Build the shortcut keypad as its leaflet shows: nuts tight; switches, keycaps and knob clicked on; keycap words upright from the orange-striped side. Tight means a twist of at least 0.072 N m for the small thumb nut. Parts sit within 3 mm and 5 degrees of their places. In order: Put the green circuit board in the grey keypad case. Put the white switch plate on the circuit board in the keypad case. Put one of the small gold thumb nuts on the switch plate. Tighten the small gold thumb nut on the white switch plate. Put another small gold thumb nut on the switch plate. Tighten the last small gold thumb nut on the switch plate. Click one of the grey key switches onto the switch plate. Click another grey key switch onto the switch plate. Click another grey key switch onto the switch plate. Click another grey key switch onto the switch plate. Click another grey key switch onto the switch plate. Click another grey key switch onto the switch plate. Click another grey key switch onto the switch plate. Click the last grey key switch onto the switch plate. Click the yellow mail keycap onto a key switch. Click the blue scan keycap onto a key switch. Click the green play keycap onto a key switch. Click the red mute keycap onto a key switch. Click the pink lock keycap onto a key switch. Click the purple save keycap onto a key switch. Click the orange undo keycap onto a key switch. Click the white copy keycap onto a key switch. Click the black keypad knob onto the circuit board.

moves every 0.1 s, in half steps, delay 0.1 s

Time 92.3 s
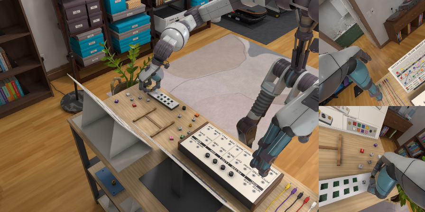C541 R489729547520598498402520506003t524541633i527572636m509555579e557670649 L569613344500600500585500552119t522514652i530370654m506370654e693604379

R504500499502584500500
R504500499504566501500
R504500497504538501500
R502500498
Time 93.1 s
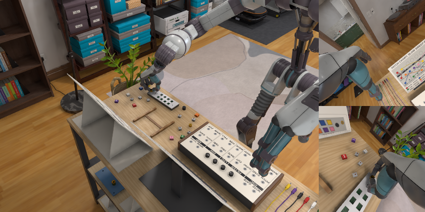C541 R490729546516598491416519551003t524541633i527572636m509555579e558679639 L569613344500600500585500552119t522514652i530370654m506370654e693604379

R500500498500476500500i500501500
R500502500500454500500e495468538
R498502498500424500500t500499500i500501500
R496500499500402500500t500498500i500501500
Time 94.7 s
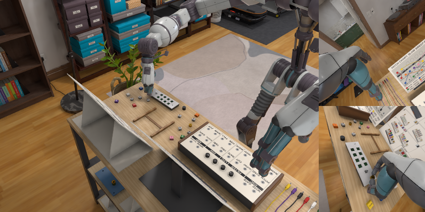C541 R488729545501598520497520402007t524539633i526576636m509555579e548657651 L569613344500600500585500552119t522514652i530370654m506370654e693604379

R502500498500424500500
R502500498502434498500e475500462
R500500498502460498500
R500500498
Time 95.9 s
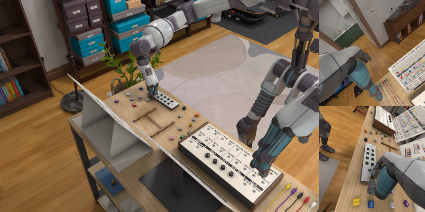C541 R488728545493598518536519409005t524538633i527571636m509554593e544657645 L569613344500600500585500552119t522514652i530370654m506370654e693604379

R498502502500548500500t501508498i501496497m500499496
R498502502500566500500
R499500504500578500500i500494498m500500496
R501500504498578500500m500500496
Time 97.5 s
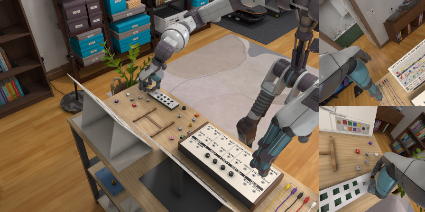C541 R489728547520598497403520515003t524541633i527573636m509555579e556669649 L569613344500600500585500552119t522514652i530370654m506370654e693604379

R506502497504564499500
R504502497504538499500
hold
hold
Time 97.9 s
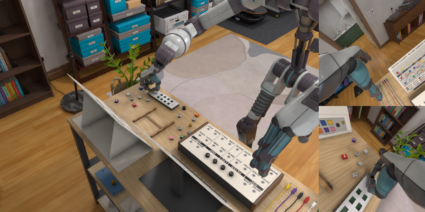C541 R490728546516598490416519551003t524541633i527573636m509555579e557677640 L569613344500600500585500552119t522514652i530370654m506370654e693604379

hold
R502502498500498500500t501502499i501496498
R502502498500492500500t500499500i500499500
R500502498500476500500i500501500
R497502496500452498500t500499500
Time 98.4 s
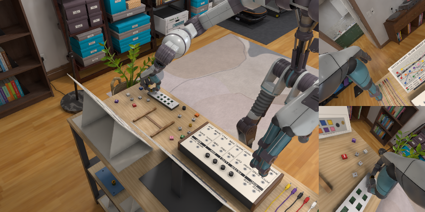C541 R490728546517598491414519548004t524540633i527573636m509555579e557676641 L569613344500600500585500552119t522514652i530370654m506370654e693604379

R498502498500424498500t500499500i500501500e493452554
R498500498500402500500t500498500i500501500
R496500499498392500500t500498500i500502500
R497500496496392499500
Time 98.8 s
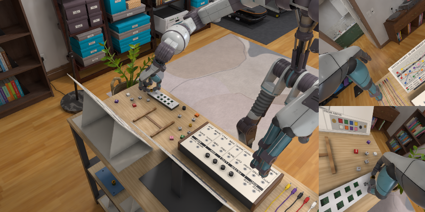C541 R489729546520598501402520505005t524539633i527574636m509555579e555669649 L569613344500600500585500552119t522514652i530370654m506370654e693604379

R497500496496398499500t500500501i499502500
R497500496496406499500t500501500
R497500496496418499500
R498500498498428498500i500501500m500500501
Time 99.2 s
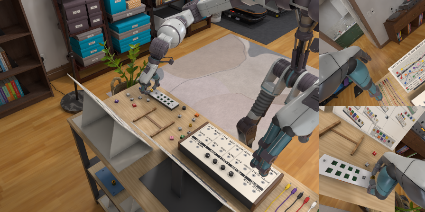C541 R488729546514598515428520433007t524538633i526576636m509555579e553658656 L569613344500600500585500552119t522514652i530370654m506370654e693604379

R500500498498434498500t500501500
R500500498498438498500
R500500498498438498500m500500501
R499500496500434500500
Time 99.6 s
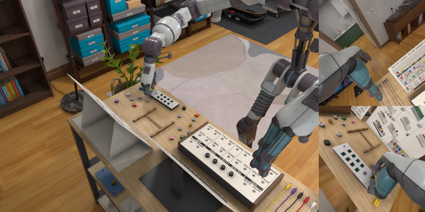C541 R488729546508598519461520410007t524539633i526577636m509555580e551656655 L569613344500600500585500552119t522514652i530370654m506370654e693604379

R501500496500428500500i500499500
R501500496500422498500
R501500496500422498500
R501500496500430498500
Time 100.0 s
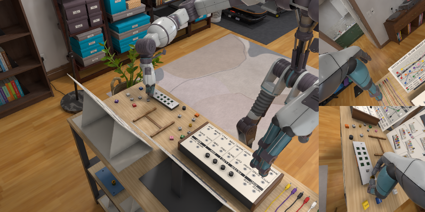C541 R488729545496598519516519403006t524539633i526576636m509555581e546656647 L569613344500600500585500552119t522514652i530370654m506370654e693604379

R502500498502456498500
hold
hold
hold
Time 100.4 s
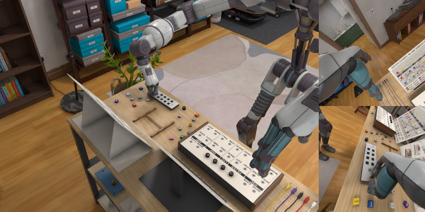C541 R488728545492598518540519411006t524539633i526576636m509555581e544657644 L569613344500600500585500552119t522514652i530370654m506370654e693604379

Ri500497500m500499512
R500502498500502500500i500495500e498494502
R500502498500506500500
R500500500500514500500i500495500
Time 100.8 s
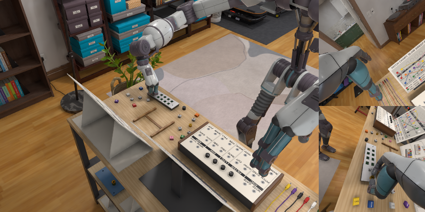C541 R488729545493598518539519410004t524539633i527573636m509554591e544656644 L569613344500600500585500552119t522514652i530370654m506370654e693604379

R500500502500530500500i500499499
R498500502500548500500t501504499i501497498m500500499
R498500502500566500500t501506498i501496497m500500496
R499500504500578500500t501507497i501495497
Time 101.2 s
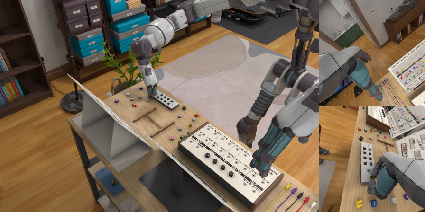C541 R488729545497598520521520404004t523539633i527572636m509554592e545656647 L569613344500600500585500552119t522514652i530370654m506370654e693604379

R501500504498578502500t501507498i501494497m500500496
R501500504498574502500m500500496
R501500504498568502500t502506498m500500496
R501502504500566500500i501493497m500500496
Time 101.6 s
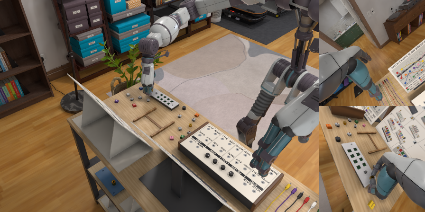C541 R488728546507598519470520407002t523541633i527572636m509554587e550655654 L569613344500600500585500552119t522514652i530370654m506370654e693604379

R503502504500568500500
R503502504500572502500m500500496e511510506
R505502503500580502500
R505502503502590502500
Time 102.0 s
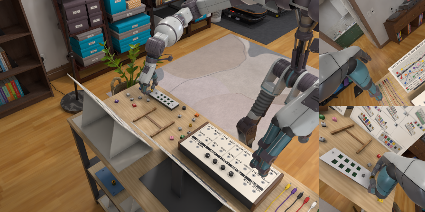C541 R488728546515598514430520432002t523541633i527572636m509554583e552657656 L569613344500600500585500552119t522514652i530370654m506370654e693604379

R507502503502596500500m500501498
R506502501502598500500
R506502501502600502500
R506502499502598502500e504556440
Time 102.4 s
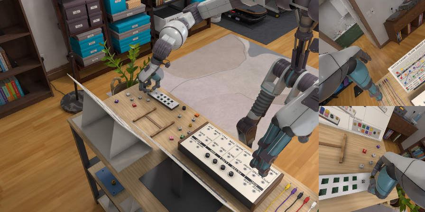C541 R489728547520598500402520497003t523541633i527572636m509555580e555668650 L569613344500600500585500552119t522514652i530370654m506370654e693604379

R506502499502584502500
R506502497504564499500
R506504497504538499500
hold
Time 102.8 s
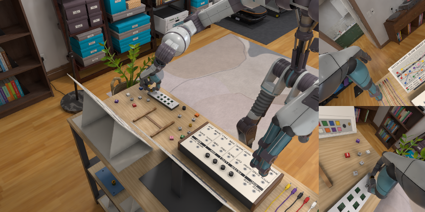C541 R489728546517598490415520548002t524541632i527572636m509555579e556675641 L569613344500600500585500552119t522514652i530370654m506370654e693604379

hold
hold
Rt501502500i501496498
R502504498502492498500t499500500i500499500
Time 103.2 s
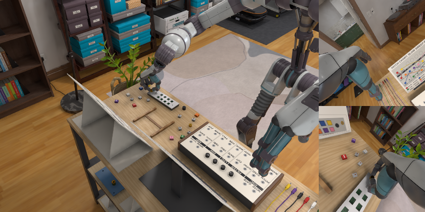C541 R489728546516598490416519551002t523541632i527572636m509555579e556676640 L569613344500600500585500552119t522514652i530370654m506370654e693604379

R501504496502474498500t500499500i500501500
R499504496500452500500
R498502498500424500500t501498500i500501499e495452554
R496500501498402500500t500498500i500501499
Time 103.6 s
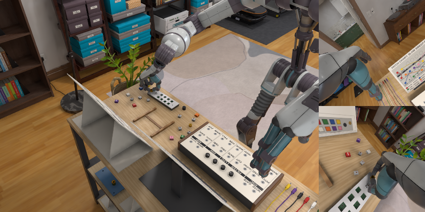C541 R489729546519598495407519530004t523541632i527574637m509555579e555671646 L569613344500600500585500552119t522514652i530370654m506370654e694604379

R498500498498392500500t500497500i500502500
R498500498498392498500t500497500
R497500496498398498500t500499500
R495500497496406499500t500501500
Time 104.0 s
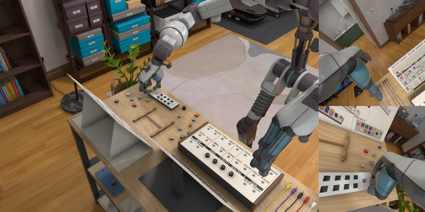C541 R489729546518598510411521459008t523537632i527575636m509555579e553659655 L569613344500600500585500552119t522514652i530370654m506370654e694604379

R497500496496416499500t500502500
R498500498496426499500t500502500i499501500
R500500498498434498500
R500500498498438498500
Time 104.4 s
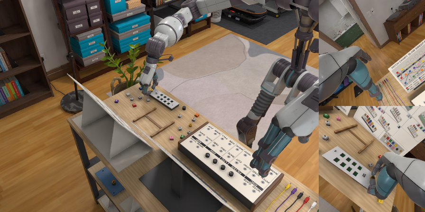C541 R488729546511598517443520421007t523539632i526576636m509555579e551656656 L569613344500600500585500552119t522514652i530370654m506370654e693604379

R500502498498438498500t500501500
R500500498500436500500
R499500496500428500500t500502500
R501500496500420498500
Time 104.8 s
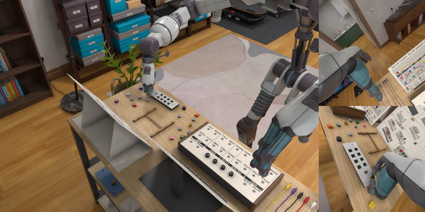C541 R488729546503598519482520404006t524539632i526576636m509555579e549654653 L569613344500600500585500552119t522514652i530370654m506370654e693604379

R501502496500422498500
R501500496500430498500
R502500498502456498500
R500500498502482498500t499501500
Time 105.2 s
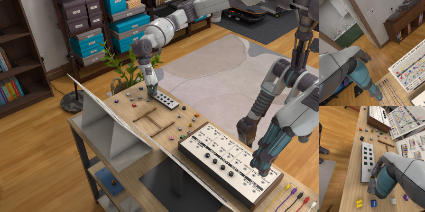C541 R488728545493598518533519408006t524540632i526576636m509555579e545656646 L569613344500600500585500552119t522514652i530370654m506370654e693604379

hold
hold
hold
Rt501500501i501496500m500499514
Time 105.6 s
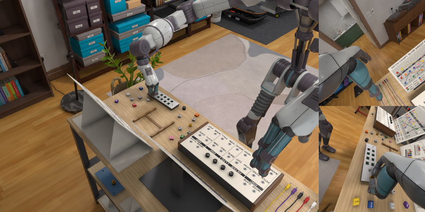C541 R488728545493598518541519411006t523540633i526576636m509555579e544656644 L569613344500600500585500552119t522514652i530370654m506370654e693604379

R500502500500502500500i501494500
R500502500500506500500e499494506
R500502500500514500500i500494499
R498502500500530500500t500502500i500498499m500501500
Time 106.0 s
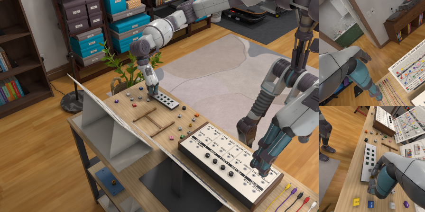C541 R488728545493598518538519409004t524539633i527572636m509554593e544655645 L569613344500600500585500552119t522514652i530370654m506370654e693604379

R498502502500548500500t501504499i501497498m500500497
R497502505500568500500t501507497i501495496m500499496
R499502504500578500500t501507497m500499496
R499502504500578502500t501507498i501493497m500500496
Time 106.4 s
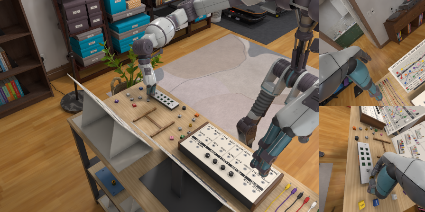C541 R488728545501598520502520402002t524540633i527572636m509554590e547655651 L569613344500600500585500552119t522514652i530370654m506370654e693604379

R501502504498572502500m500500496
R501502504498568502500m500500496
R501502504500566500500m500500496
R503504504500568500500
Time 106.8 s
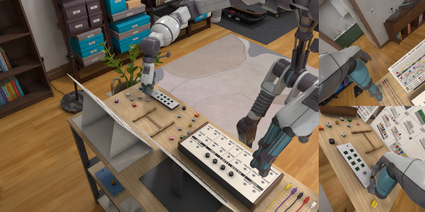C541 R488728546509598518459520411002t523541633i527572636m509554586e550654655 L569613344500600500585500552119t522514652i530370654m506370654e693604379

R503504504500572502500m500500496e512510508
R503504504500582502500
R505504503502590500500
R505504503502596500500m500501498
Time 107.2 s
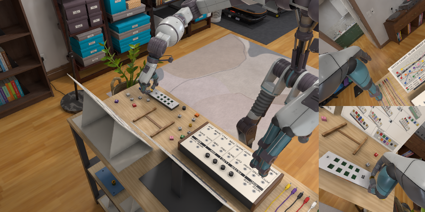C541 R488728546516598512421520442002t523541633i527572636m509554581e552656656 L569613344500600500585500552119t522514652i530370654m506370654e693604379

R507504503502598502500
R506504501502600502500e506554452
R508504501502598502500t502506498m500501499
R508504499502584500500
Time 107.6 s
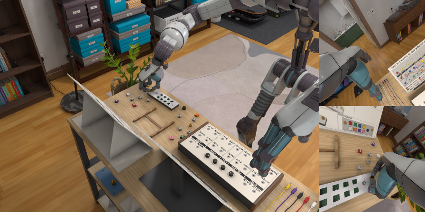C541 R489728547520598497403520514002t523541633i527572637m509555580e554668647 L569613344500600500585500552119t522514652i530370654m506370654e693604379

R506504497504566499500
R504504497504538499500
hold
R504504497502502500500
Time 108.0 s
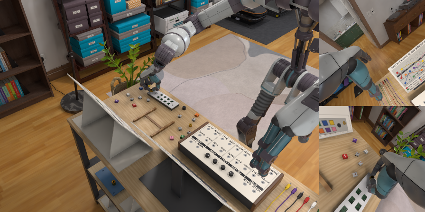C541 R489728546517598490415519550002t523541633i527572637m509556579e555674641 L569613344500600500585500552119t522514652i530370654m506370654e693604379

hold
Rt501504499i501494497
R501504496t500501500i500498499
R501504496500494500500t500499500i500501500
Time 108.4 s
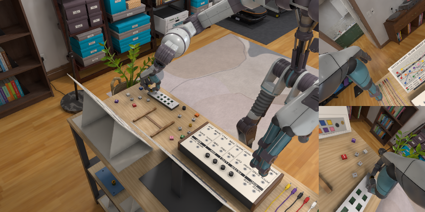C541 R489728546517598491416519551003t523541633i527572637m509556579e555674640 L569613344500600500585500552119t522514652i530370654m506370654e693604379

R501504496500474500500
R499504496500452500500t500498500i500501500e496468535
R498502498500424500500i500501500
R496500499500402498500t500496500i500503500
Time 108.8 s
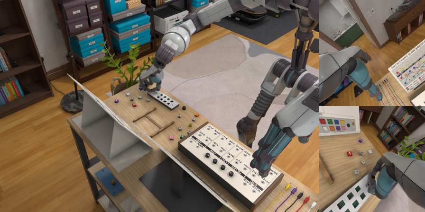C541 R489729546518598495407519530005t523540633i527574637m509556579e554672644 L569613344500600500585500552119t522514652i530370654m506370654e694604379

R498502498498390498500
R498502498498390498500t500498500i499503500
R498502498496398499500t500501500
R497502496496408499500t500502500
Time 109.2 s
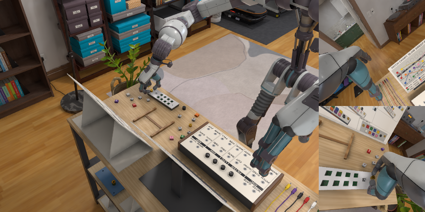C541 R489729546517598512415521451009t523537633i526576636m509556579e553658655 L569613344500600500585500552119t522514652i530370654m506370654e694604379

R497502496496418499500t500502500
R500500498498428498500
R498500498498434498500t500501500
R500502498498438498500
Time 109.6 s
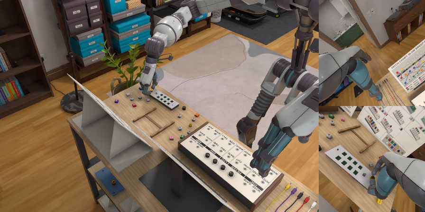C541 R488729546509598518452520415008t523539633i526577636m509556579e550654655 L569613344500600500585500552119t522514652i530370654m506370654e693604379

R500502498498438498500
R502502498500436498500t500501500i500500501
R502502498500428498500
R501502496500422498500
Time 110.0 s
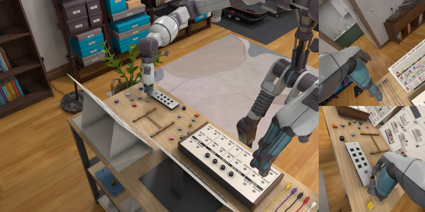C541 R488728545502598519489519403007t523539633i526577636m509556579e548654653 L569613344500600500585500552119t522514652i530370654m506370654e693604379

R501502496500422500500t500501500e474504458
R502502498502432500500
R502502498502456498500
R502502500502482498500
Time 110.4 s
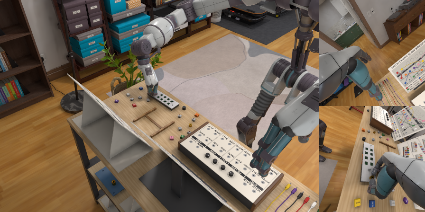C541 R488728545492598517537519409007t523539633i526576637m509556579e544654646 L569613344500600500585500552119t522514652i530370654m506370654e693604379

hold
hold
Rt501500500i500497499m499499514
R500502500502504500500i501493499
